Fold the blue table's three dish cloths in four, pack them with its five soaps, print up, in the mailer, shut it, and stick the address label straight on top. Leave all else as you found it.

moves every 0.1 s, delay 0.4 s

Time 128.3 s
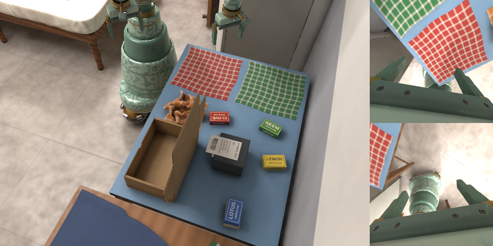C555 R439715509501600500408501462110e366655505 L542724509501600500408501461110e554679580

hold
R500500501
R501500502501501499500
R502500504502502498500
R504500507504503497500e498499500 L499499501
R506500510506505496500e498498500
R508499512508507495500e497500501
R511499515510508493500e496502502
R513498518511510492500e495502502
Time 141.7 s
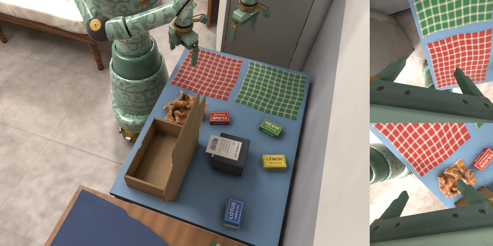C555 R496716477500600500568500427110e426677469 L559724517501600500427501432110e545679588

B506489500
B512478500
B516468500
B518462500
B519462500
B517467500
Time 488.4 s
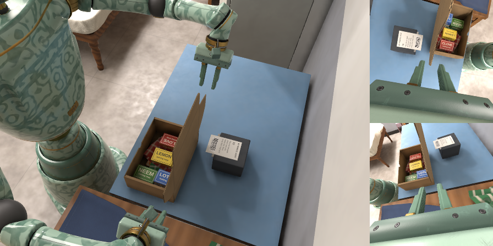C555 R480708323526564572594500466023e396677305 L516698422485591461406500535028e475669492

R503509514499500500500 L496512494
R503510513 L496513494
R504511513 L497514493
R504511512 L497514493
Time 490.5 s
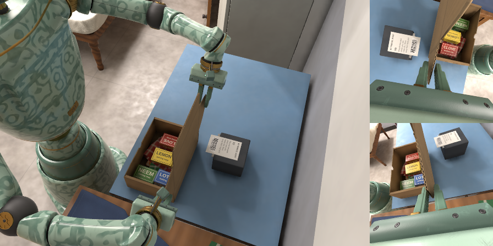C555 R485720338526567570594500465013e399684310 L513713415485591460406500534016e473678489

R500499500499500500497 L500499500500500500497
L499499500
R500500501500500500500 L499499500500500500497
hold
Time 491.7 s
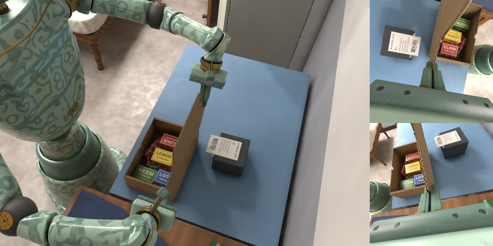C555 R484720338526567570594500466002e398684310 L513713415486591460406500533003e473679489

R498500501500504500500 L498499500500497500500
R496500502500508500500 L496498500500493500500e498505505
R495500503500510500500 L495498500500491500500
R495500503500510500500 L495499500500490501500
R496500504500511500500 L495499501500489501500
R495500504500511500500 L494499501500488501500
R495500504500511500500 L494499500500488500500
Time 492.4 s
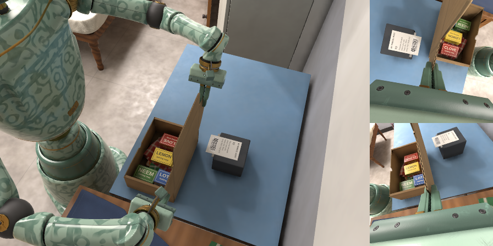C555 R484720338530567568592500460002e395685309 L512713415488591460404500529003e472680490

R495500504500512500500 L495499499500488500500
R495500505500513500500 L494500499500488501500
R496500505500513500500 L494500499500487501500
R496500505500512500500 L494500499500487501500
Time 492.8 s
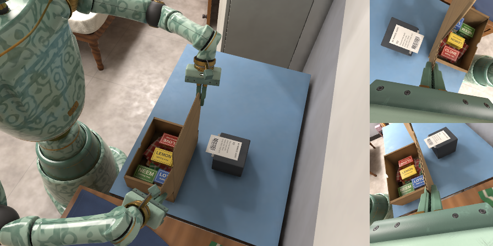C555 R482720339541567562584500445002e387687305 L511713416495591458401500513003e471681494

R496500505500513500500 L494499498500487501500
R496500506500513500500 L494500498500487501500
R496500506500513500500 L494500498500487501500
R497500506499513500500 L493500498500486501500
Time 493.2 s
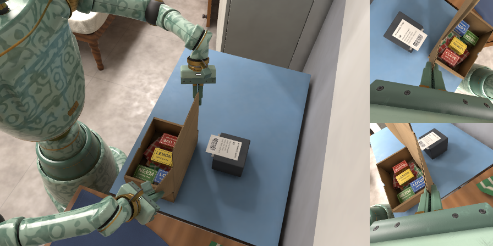C555 R480720341552567553572500430003e379688303 L509713416503591458400500494003e470682498

R497500506500513500500 L493500498500486501500
R497500506500514500500 L494500497500487501500
R497501507500514500500 L494500497501487501500
R498501507499513500500 L494500496501486501500
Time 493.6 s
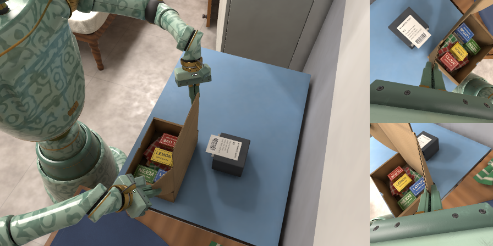C555 R478720343561567542557500418002e374687301 L507713415511590459403500474003e470682500

R498501507499513500500 L495500496500486500500
R499501507500513500500 L495499496500487500500
R499501507500513501500 L495499496500487501500
R500501507500513501500 L495499496500487501500e501502492
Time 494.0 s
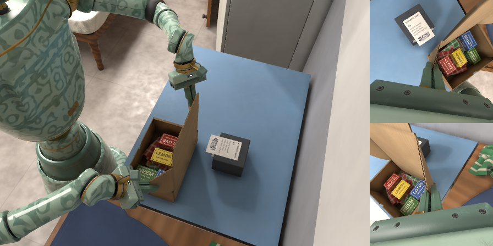C555 R476720346569567528538500408002e372689302 L505713415520591462411500454003e470682501

R500501507500513500500 L495500496500487500500
R500501507500513500500 L495499495500487500500
R501501507500513500500 L496499495500487501500
R501501507499513500500e514512515 L496499495500488501500
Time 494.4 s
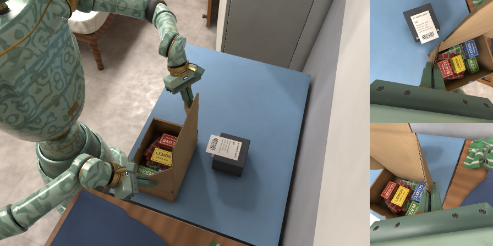C555 R475720349573567512516500401002e374696306 L503713413528591468424500435003e470681498

R501501507499512500500 L496500495500488500500
R502501507500511500500 L497500495500488500500
R502501506500511500500 L497499495500489500500
R502501506500511500500 L497499495500489500500
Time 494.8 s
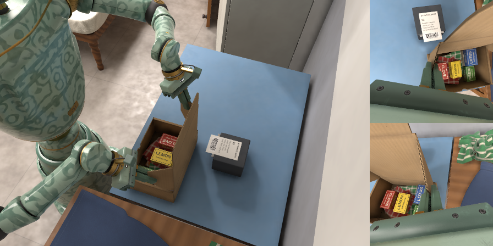C555 R475720351575567498497500400002e377701311 L501713412533591474437500422003e471681495

R502501506500511501500 L497499494500489500500
R502501506500511501500 L498499495499489500500
R502501506500510500500 L498499495499490500500
R502501505499509500500 L498499495500491500500
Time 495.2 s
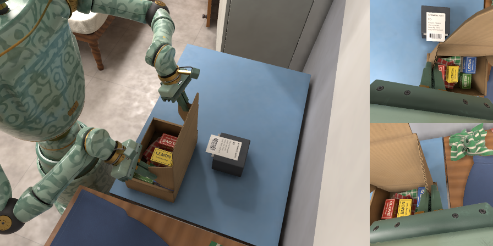C555 R476720354573566484479500402002e383706318 L500713410537591481453501412003e472680491

R502501505499508501500 L498499495500492500500
R501501503500505501500 L498499496500495500500
hold
hold
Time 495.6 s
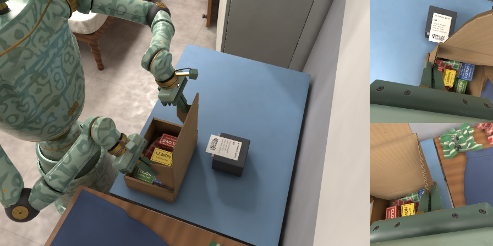C555 R476720356569566471460501408002e388712330 L499713409540591488471500404003e474678485

hold
R499502502499499499500 L496501499499501498500
R497504502498498496500 L493502500497501495500
R496505502497499495500 L491503500497501493500
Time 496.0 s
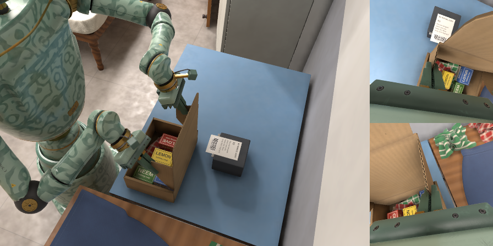C555 R477720357567566466454500411002e390714333 L499713408541591491478500403003e474677484

R495505502497499495500 L491503500497501494500
R495506502497499494500e492498492 L491504501497501494500
R495506503497499494500 L491504501497502493500
R495506502497499494500 L491505501497501493500
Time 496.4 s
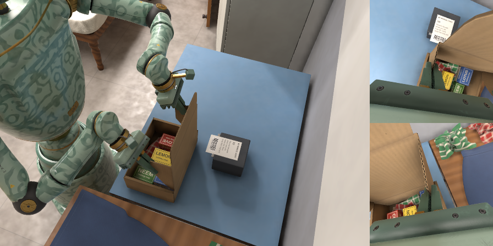C555 R476721357569563465455501411003e388714332 L498713408545589489478499403003e473678485

R495507503497499494500 L491505502497501493500
R495507502497499493500 L491506502497501493500
R495507503497499493500 L491506502497501493500
R495508502497499493500 L491507502497501493500
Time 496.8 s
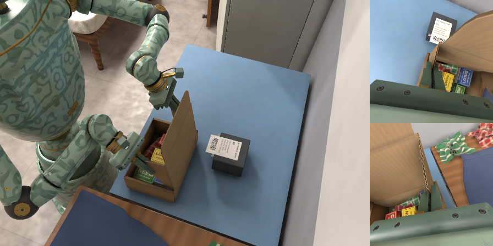C555 R474722358576553462455502411003e383714329 L494715409556582485477498403003e471682488

R495508503497499493500 L491507502497501493500
R495508503497499494500 L492508502497501492500
R495508503496499494500 L492508501497501492500
R495508502496499493500 L492508502497501493500
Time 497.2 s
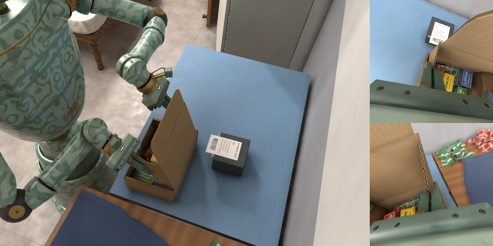C555 R472725359582543461455504411003e379714327 L491716410564575482477496403003e470686490

R495508502497499493500e497500499 L492508502497501493500
R496508502497500493500e498501500 L493508501497500493500
R496508503496500493500 L493508501497500493500
R497508503496499494500 L494509501497501493500
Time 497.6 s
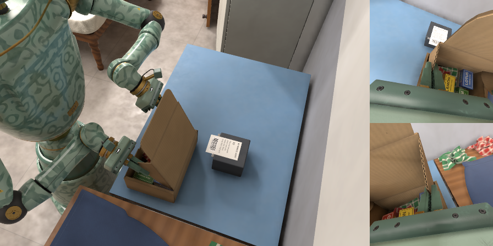C555 R470727359586530459456505410003e376715327 L488719411573565479476495403003e467690492

R497508502497499494500 L494508501497501493500
R497507502497500494500 L495508501497501494500
R497507502497500495500 L495508501497501494500
R497507502497499495500 L495508501498501494500
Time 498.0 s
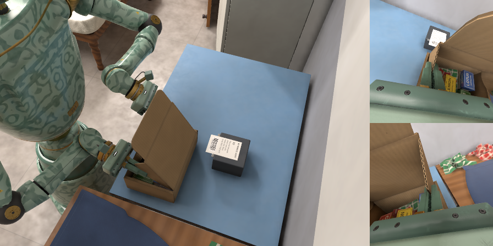C555 R468730360589517458456507410003e374716327 L485722412581554477476494403003e464695494

R498506502497499495500 L495507501498501495500
R499504502 L497505500
hold
hold
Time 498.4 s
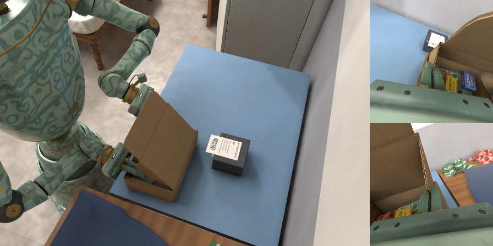C555 R467733360590506457457508410003e373717328 L483725413586544474475492404003e462698495

L499501500500501501537
hold
hold
L500500500500500500500
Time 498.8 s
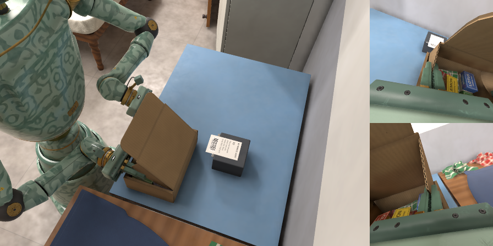C555 R467735361591500457458509410003e372718329 L482727413588539473474492404003e461699495

hold
hold
hold
hold
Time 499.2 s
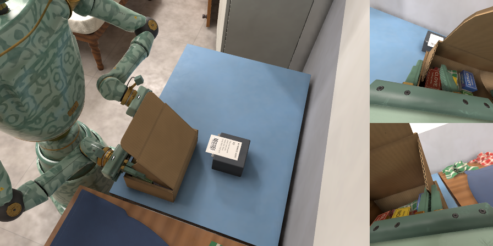C555 R466735361591501458458509410003e372718329 L482727413588539472474492404040e461699495

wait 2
L496499502500500500517
L492498504
L486496506e495505503
L482495509e494506505
L483496514502501502500
L487499520504503504500
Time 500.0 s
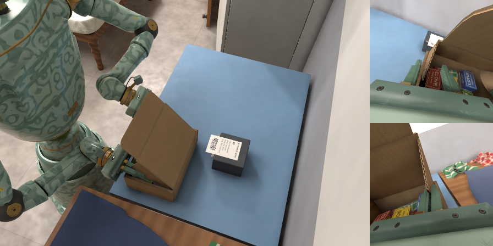C555 R466735361591501458458509410002e372718329 L481727414588539472474492404057e460699495

L496502526507506506500
L504505530509508508500e511468535
L510504527508510509500e514457536
L512503521507513509500e510453536
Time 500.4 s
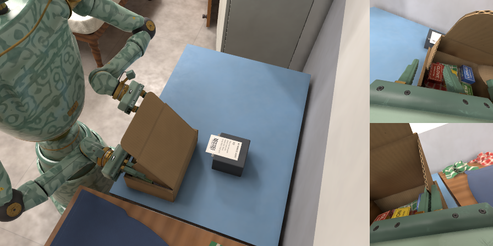C555 R466735361591501458458509410002e372717329 L474726420586543472472493404057e458701501

L513500517506514509500e504453536
L514498514505515508500e498456534
L514497511504516508500
L513496509505516508500
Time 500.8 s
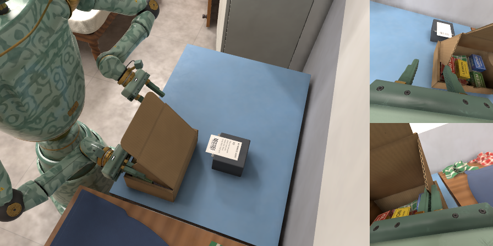C555 R466735361591501458458509410002e372718329 L476727430577555466460500408057e461689512

L512493505506516507500
L512491500506515507500
L512489498507515506500
L511488497508516506500
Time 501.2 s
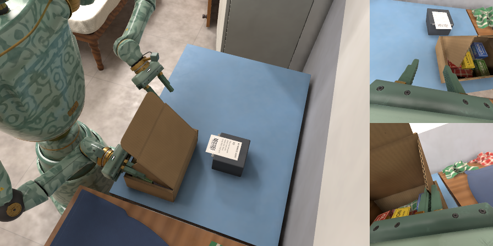C555 R466735361591501458458509410002e372718329 L482727436560566456440501420057e461671527

L511488496508516506500e508474492
L511488496508515506500
L511488496508515505500
L510488496508516505500
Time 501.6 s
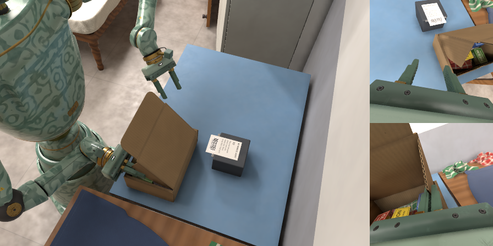C555 R466735361591501458458509410002e372718329 L488722436540577451421502439057e460657531

L507486495508516505500
L504484493508516504500
L500482491507516503500
L497480489507517502500
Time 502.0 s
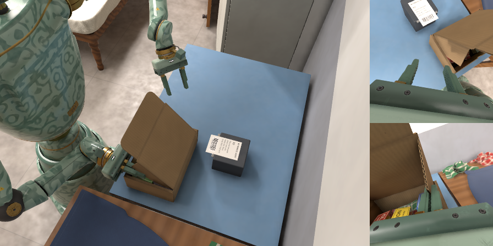C555 R466735361591501458458508410002e372717329 L493717434525585453410502456057e463649528

L495479489507517501500
L494479488507517501500
L494480486506516501500
L493481483506516500500
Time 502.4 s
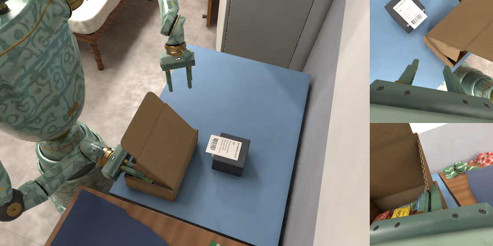C555 R466735361591501458458508410002e372717329 L494709430508591460402501482057e468641519

L488484477505515500500e508486469
L484486471504514500500e507485467
L482488467504514499500
L481490466503513499500
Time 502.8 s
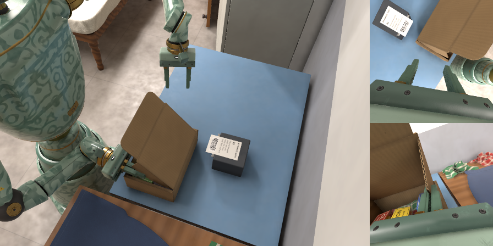C555 R466735361591501458458508410002e372717329 L491700424498595468400500507057e472636509

L481493465502510500500
L481496464502507500500
L482501465
L484503467500501500500
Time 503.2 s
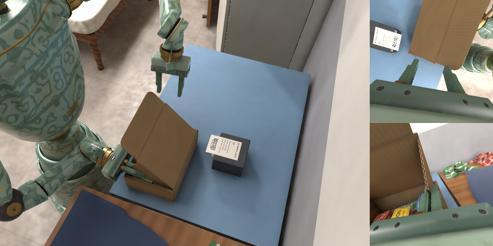C555 R466735361591501458458508410002e372717329 L485695412493597475403500526057e474631498

L488503475
L492502484
L496501493
hold
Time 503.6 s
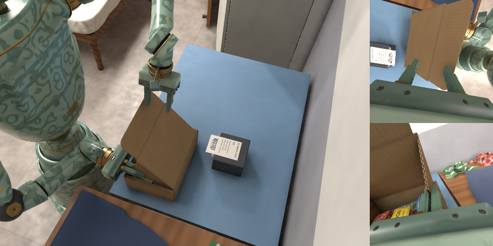C555 R466735361591501458458508410002e372717329 L477694396491597478406499534057e475629481

hold
hold
L500501500
L501502500
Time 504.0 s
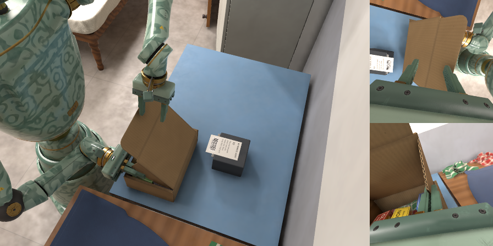C555 R466735361591501458458508410002e372717329 L474695390491597478406499534057e475630473

L501504500
L501505500e500500501
L501506500499500499500
L501505500
L501505501
L501505500
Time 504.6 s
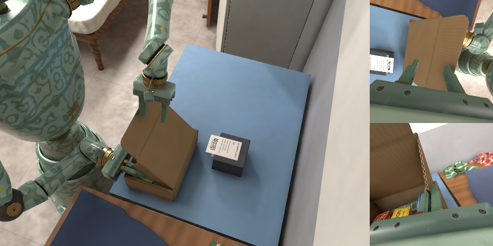C555 R466735361591501458458508410002e372717329 L474697390491597478406499534057e475630473

L501505500
L501505500
L500505500
L498506501
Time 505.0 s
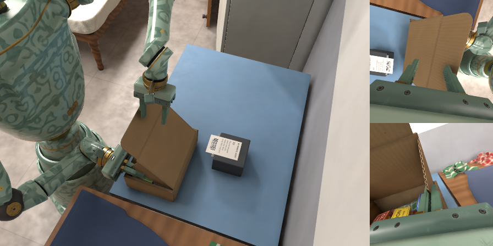C555 R466735361591501458458508410002e372717329 L475699390492597477406500534057e475632473

L498505501
L498505501
L498506501
L498507501
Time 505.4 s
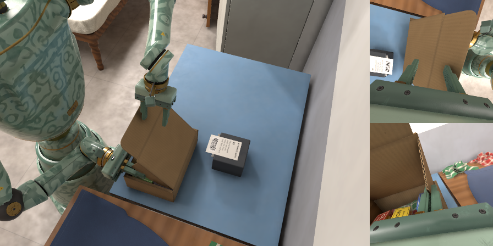C555 R466735361591501458458508410002e372717329 L475701390492597477406501534057e475633473

L498507502
L498507502
L498508502
L499508501
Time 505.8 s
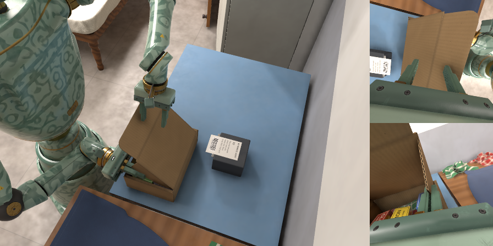C555 R466735361591501458458508410003e372717329 L474703390492597477406500534057e476634473

L499509501
R500500500500500500500 L501499500500500500500
L502497500500500499500
hold
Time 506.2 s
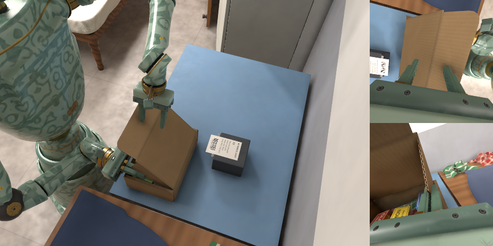C555 R466735361591501458458508410003e372717329 L473705390491597477406500534057e476635473

hold
hold
hold
L501502501500501499509
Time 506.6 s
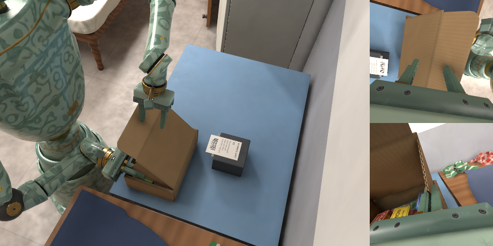C555 R466736361591501458458509409002e372717329 L473705390491597477406499534057e476635473

hold
L499502501
L497503501
L496504502
L496504502
